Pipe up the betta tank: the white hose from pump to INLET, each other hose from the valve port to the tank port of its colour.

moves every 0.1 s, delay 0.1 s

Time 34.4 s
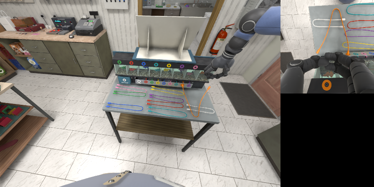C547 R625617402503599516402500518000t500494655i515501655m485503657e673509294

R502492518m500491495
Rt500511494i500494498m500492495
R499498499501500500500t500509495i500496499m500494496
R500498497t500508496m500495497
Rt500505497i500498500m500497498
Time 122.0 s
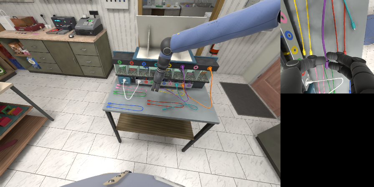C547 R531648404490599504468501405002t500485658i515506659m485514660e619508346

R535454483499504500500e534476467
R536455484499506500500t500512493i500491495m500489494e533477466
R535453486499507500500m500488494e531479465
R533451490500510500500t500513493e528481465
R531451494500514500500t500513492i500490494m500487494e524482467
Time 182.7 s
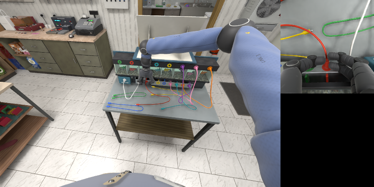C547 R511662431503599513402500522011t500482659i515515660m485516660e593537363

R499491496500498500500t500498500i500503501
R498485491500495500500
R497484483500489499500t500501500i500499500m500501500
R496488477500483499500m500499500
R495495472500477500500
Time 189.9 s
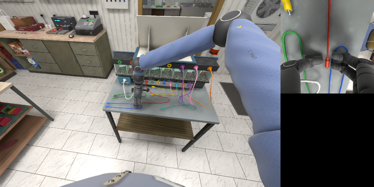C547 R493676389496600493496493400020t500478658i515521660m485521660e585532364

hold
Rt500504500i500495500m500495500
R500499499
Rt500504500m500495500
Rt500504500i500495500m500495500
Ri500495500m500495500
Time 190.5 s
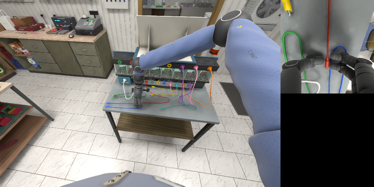C547 R494676389496600493496493400011t500482659i515516660m485515660e585532364

Rt500503500i500495500m500495500
Rt500504500i500495500m500501500
Rt500499500i500495500
Ri500495500
Ri500495500
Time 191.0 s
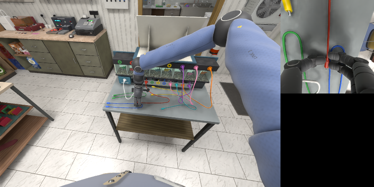C547 R494676389496600493496493400006t500484659i515510660m485514660e585532364

Ri500495500
Ri500495500
Ri500495500
Rt500503499i500499500m500499500
R499497500t500506497i500498498m500497498
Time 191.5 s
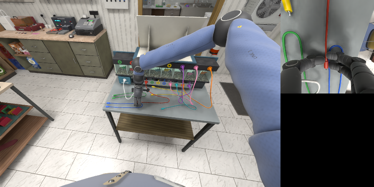C547 R494676389496600493496493400005t500483659i515506660m485514660e585532364

R499493500t500508496i500496497m500495498
R500486499m500495498e502490498
R501480498501500500500
R502480498503500500500m500494498
R503483499
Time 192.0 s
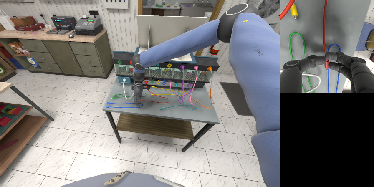C547 R494669388496600495496495400002t500485659i515505659m485514660e587526363

R501490499501500500500
R499496499t500507496i500496498
hold
hold
R499488500t500511494i500492496m500491496
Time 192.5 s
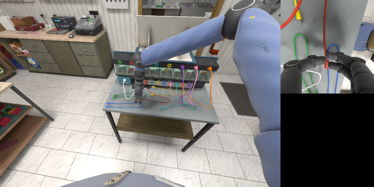C547 R495667388495600496496496400002t500485659i515505659m485514660e588524362

R499476501500501499500t500517490i500488493m500486493
R500464504501505500500t500518488i500487492m500485492e504479494
R501455508501509500500t500519488i500487492m500484492e509474491
R498447516500514501500t500517489i500488493m500485493e507475491
R494445521500519501500t500515491i500490495m500488494e503478492
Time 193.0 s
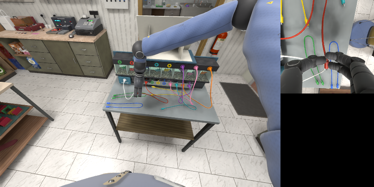C547 R495646393494600498482497402000t500486660i515504659m485513660e592512358

R491446523501523500500t500517489i500488493m500486493e497480494
R488450522501524500500t500518488i500487492m500484492e492482496
R485459520501527500500t500519486i500486491m500484491
R484468519501530500500
R485478518501530500500t500520486
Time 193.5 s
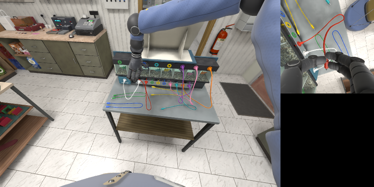C547 R490623405494600502442498419000t500486660i515503660m485513661e589503356

R486484516501530500500
R486488514501530500500m500483491e481500504
R487490513501530499500e476487499
R487491511501530499500e476491500
R488494510501531500500e477494501
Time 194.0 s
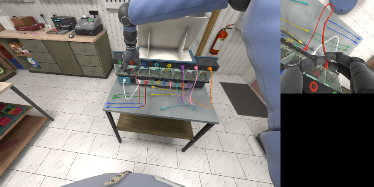C547 R482615414498600506405500470000t500486660i515503660m485513661e577500357

R490497511501530500500e477493500
R492498514501528500500e479501503
R494500518501523499500e481508505
R497501523501517499500e479504503
R499501521501510500500e480497500
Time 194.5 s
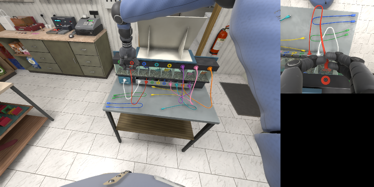C547 R479615424502600508402501518000t500486660i515503660m485512661e565499358

R500500516501504500500t500519487i500487492m500484491e486498500
R500499509e492501501
Rt500516489i500489493m500487493
Rt500513492i500492496m500489495
Rt500511493i500493496m500491496
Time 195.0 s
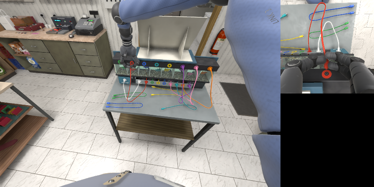C547 R479616429502600508402500521000t500486660i515503660m485512661e562498357

hold
hold
hold
R500497504499499500500
R501496508499498500500
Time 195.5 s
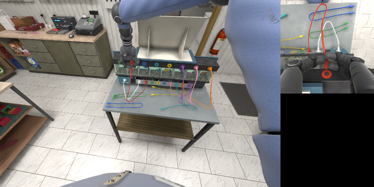C547 R480615430502600508402500520000t500486661i515504660m485513661e562498357

R500499508500498500500
R499501506500499500500
R499500504
R500499503
R499499502
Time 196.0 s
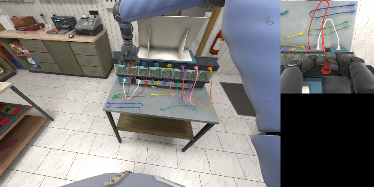C547 R480616433502600507402500519000t500486661i515504660m485513661e560499358

R499498501t500513492i500492495m500489495
Rt500515490i500490494m500488493
Rt500516489i500489493m500487493
Rt500518488i500488492m500485492
Rt500520486i500486491m500484491
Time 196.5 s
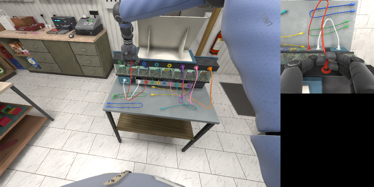C547 R480616434502600507402500519000t500486661i515503660m485512661e560499358

Rt500523483i500484489m500481488
Rt500525481i500482487m500479487
R500498501500499500500
hold
R500498502
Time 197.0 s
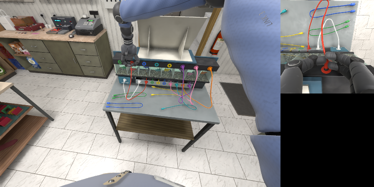C547 R480616434501600507402500518000t500486661i515503660m485512661e560499358

R500498504
R501497507
R501497509
R501497512
R501498511501500500500
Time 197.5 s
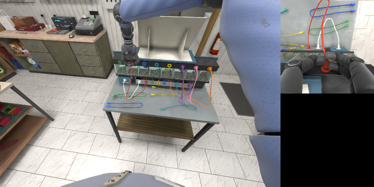C547 R480616436501600506402500518000t500486661i515503660m485512661e559500359

R501498507
R500498503
R500498499
R500498498
hold
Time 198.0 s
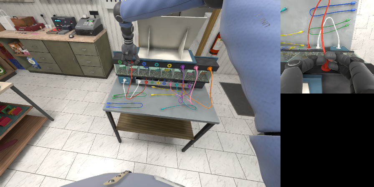C547 R481616436501600507402500517000t500486661i515503660m485512661e560500358

hold
Rt500523483i500485489m500481488
R499498498t500511490i500498495m500492493
Rt500497496i500512499m500504497
Rt500491499i500517501m500509499
Rt500490499i500517501m500509500
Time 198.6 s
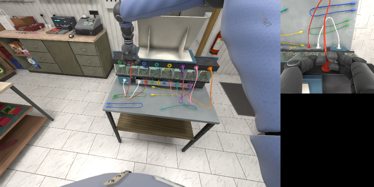C547 R481616435501600507402500518004t500485658i515509658m485514659e560500358

Ri500511501
Rt500498500i500504500m500502500
hold
Ri500499500
hold
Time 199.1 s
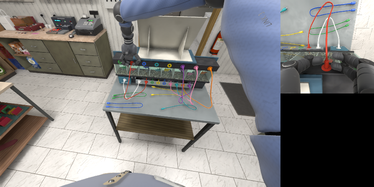C547 R481615435501600507402500518022t500477658i515522660m485521660e560499358

hold
hold
R498495497500499500500
R497489493500497500500
R493487483500493499500
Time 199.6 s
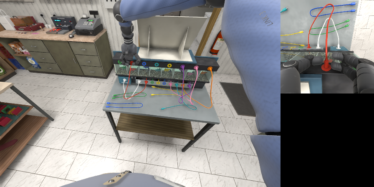C547 R480613434501600507401500515021t500477659i515521660m485521660e561498357

R487491470500486499500e502487494
R481500460500479500500e504488494
R478509452500475500500e504493497
R476517451500473500500e502498499
R474523452500472500500e497502501
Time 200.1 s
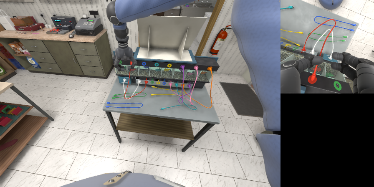C547 R472614415499600508402501481021t500477659i515521660m485521660e563492355

R472528455500472500500e491508504
R471531459500473500500e487512506
R472535461499474501500e484515507
R473537464499473501500
R475539466500472501500
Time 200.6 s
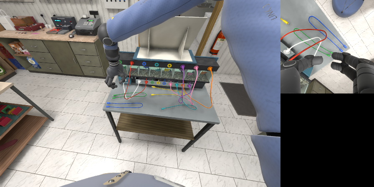C547 R456634390494600506429500430021t500477659i515521660m485521660e554496357

R477542467500472501500
R478545471500471501500e476522507
R480546478500471501500e473523506
R481544486500473501500
R483539495500478501500e485536510
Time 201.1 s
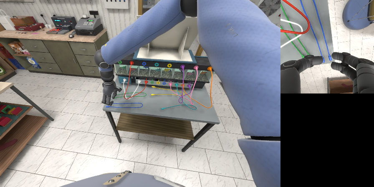C547 R444659377491600502476500403021t500477659i515521660m485521660e541508361

R488530501500483500500e493537510
R492520502501489500500
R496510501501494500500
R498502500
hold
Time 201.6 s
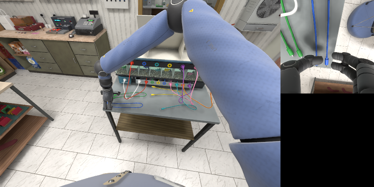C547 R440669377490600500495500400021t500477659i515521660m485521660e537518363

hold
hold
R495507499502499500500e499517504
R490515499504498499500e493527505
R491517498504499498500e491526504
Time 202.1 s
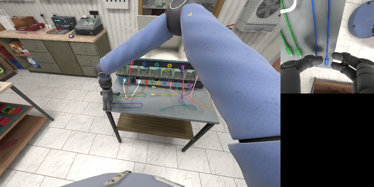C547 R438672377491600502496502400021t500477659i515521660m485521660e537521364

R494513499e494521503
R498507499502500500500e501515503
hold
R500500499500500500500
hold
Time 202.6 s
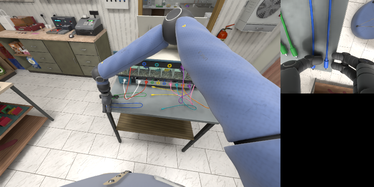C547 R436677377492600506497505400021t500478658i515521659m485521660e534530365

Ri500500501
Rt500500501
hold
hold
Rt500505500i500495500m500495500
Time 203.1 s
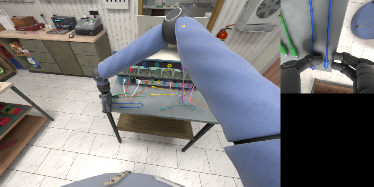C547 R436677377492600506497505400020t500478659i515521660m485521660e534530365

hold
Rm500495500
Rt500503500i500495500m500495500
Rt500503500m500495500
Rt500503500i500496500m500495500
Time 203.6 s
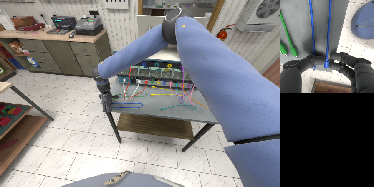C547 R436677377492600506497505400009t500483659i515515660m485515660e534530365

Rt500498500i500496500m500499500
Rt500498500i500496501m500501500
Ri500496501
Ri500495500
Ri500495500
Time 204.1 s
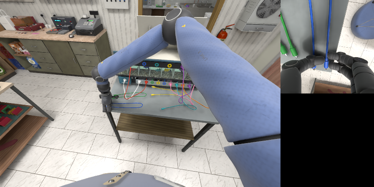C547 R436677377492600505497505400007t500482659i515508660m485514660e534530365

Ri500495500
Rt500502499i500500499m500498499
Rt500505498i500499498m500496498
Rt500507497i500497497m500494497
Rt500506498i500497499m500495498
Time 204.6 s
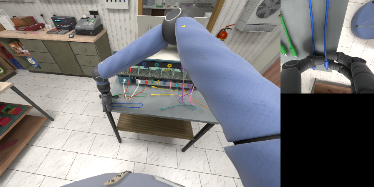C547 R436677377492600505497505400004t500484658i515506659m485514660e534530365

R500497499t500504498i500498499m500496498
R500494499
R500489499t500503499i500498499m500497499
R501482499499500500500
R503479499498500500500
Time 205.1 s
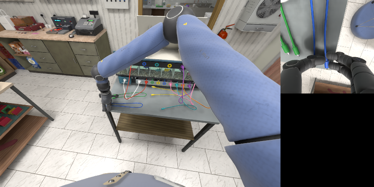C547 R437673377492600505497505400004t500484658i515506660m485514660e536527365

R504481499
R503487499499500500500
R501493500
hold
hold
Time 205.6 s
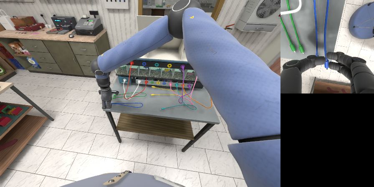C547 R438667377492600503497503400003t500484658i515506660m485514660e539524364

hold
R501489498t500505498i500496498m500495498
R505476498500502500500t500508496i500494497m500493497e507484497
R514464497499506500500m500492496e518476496
R523456495499511500500t500509495
R534453494500516500500i500493496m500491496
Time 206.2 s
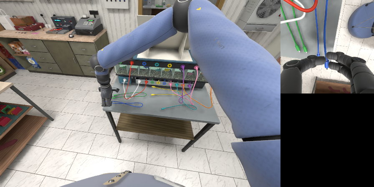C547 R441658377492600503492502400003t500484658i515506660m485514660e543517363

R541454494500519500500t500511494i500491495m500490495
R546457494499521500500t500512493m500489494e550476492
R548460493499523500500t500513493i500490495m500488494e550476489
R549462493499523500500t500513492i500490494e551478487
R550464494499522500500t500514492m500487494e552481485
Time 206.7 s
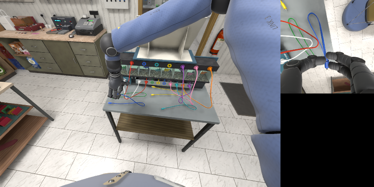C547 R466632374492599507453502412001t500485659i515505660m485514660e575499357

R551465496499521500500t500514491i500489493m500486493e552482482
R553467496499521499500t500515491e551484480
R554468497499521499500i500488493e551485478
R553469498499521500500e551486475
R555472499499521500500t500516490i500488492m500485492e551489473
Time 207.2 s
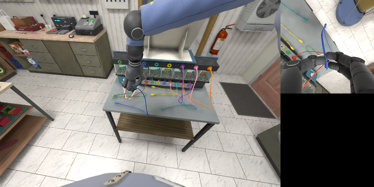C547 R493615372494599509424501435001t500485659i515504660m485513661e598491348

R556475501499521499500e550491472
R558483505499522499500t500517489i500487491m500484491e547498474
R558492511500522499500e545505476
R555506518500522500500t500518488m500483491e539514483
R550519525500521500500e531520490
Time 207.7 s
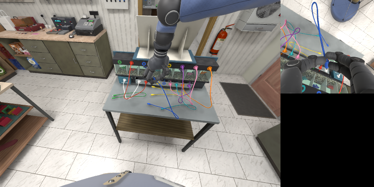C547 R524604375497599510404500470001t500485659i515504660m485513661e625488333

R542531529500519499500
R533538531500517499500
R526542534500515499500
R521544535501513500500e502531513
R514546536502511500500e496531516
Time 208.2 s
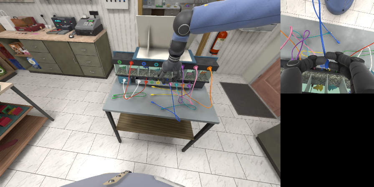C547 R546622392500600509400500505001t500486659i515504660m485513661e636502333

R508547538502509500500e490533520
R502548538502507499500e485535523
R497548536502505499500e483535523
R496545529501504500500e483531520
R498538521
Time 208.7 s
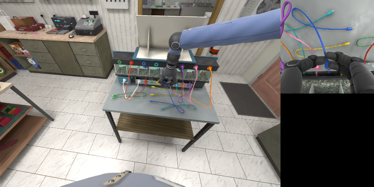C547 R551651413502600510403500522001t500486659i515504660m485513661e627522345

R498527513502501500500
R499518507
R498508502
R498502500
hold
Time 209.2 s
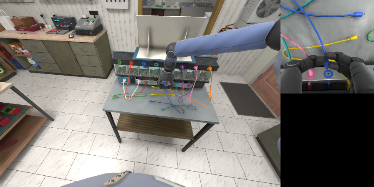C547 R551663419502599511403500524001t500486659i515504660m485513661e625529348

hold
hold
hold
R498496501499499500500
R498494504498498500500
R498495506
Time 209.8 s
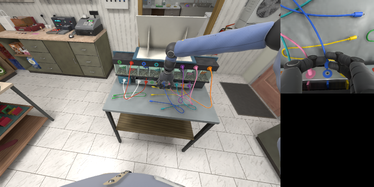C547 R551662420502600509403500522001t500486659i515504660m485513661e624528349

R499498506
R500500506
R500500505
R500499505
R500499504
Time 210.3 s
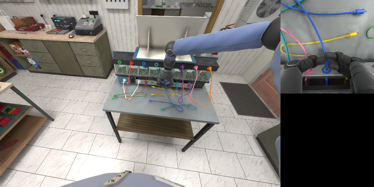C547 R551662424502600509402500522001t500486659i515504660m485513661e623529350

hold
R499498501
hold
hold
R500498502500499500500t500522484i500483488m500479488
Rt500523483i500482487
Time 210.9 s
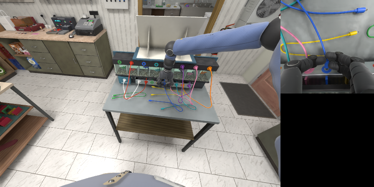C547 R551662424502600509402500522000t500486659i515504660m485513661e623529350

R500497502501499500500m500479487
R500497503m500478487
R500497505500499500500t500524483
R500497508
R500497510
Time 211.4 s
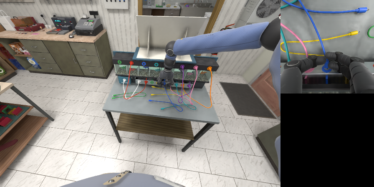C547 R552663425502600509402500520000t500486659i515503660m485513661e622530350

R501497512
R500497511
R500497508
R500497504e497497501
R499497500
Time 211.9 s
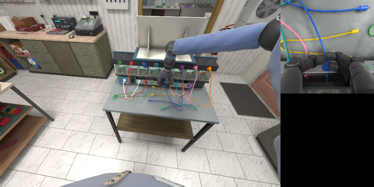C547 R552663427501600509402500520000t500486659i515503660m485513661e622530351

R499497499
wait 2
Rt500521485i500485489m500480488
Rt500511492i500496495m500489493
Rt500499498i500509499m500500497
Rt500495500i500514500m500505499
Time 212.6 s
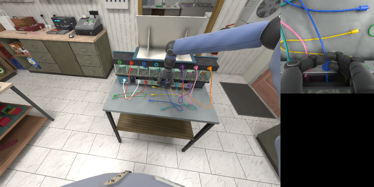C547 R552662426502600509402500520000t500486659i515504660m485513661e622528350

Rt500494500i500514500m500505499
Ri500509501m500505500
R498498499t500498500i500503500
hold
Rt500501500i500499500
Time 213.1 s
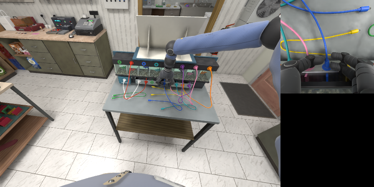C547 R552662426501600509402500520016t500480659i515519660m485518660e622528350

hold
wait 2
R498494498500499500500
R498487496500498500500
R496483493500493500500m500499500
R494484490500487500500
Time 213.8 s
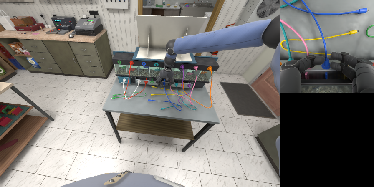C547 R551660425501600509402499518015t500481659i515518660m485519660e623527349

R492489490500481499500
R490495489500475499500e500492498
R489499489500471500500e499493499
R489500490500470500500e499494499
R489501491500470500500e497495500
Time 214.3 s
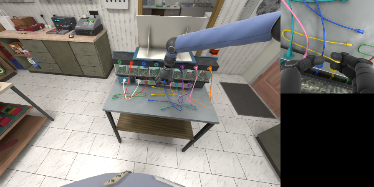C547 R547656419497600509404500472015t500481659i515518660m485518660e623520347

R489501492500470500500e496496501
R489500493500470500500e495496502
R489500494500470500500e494496502
R489501495501470500500e492496503
R489501494500470500500e491495503
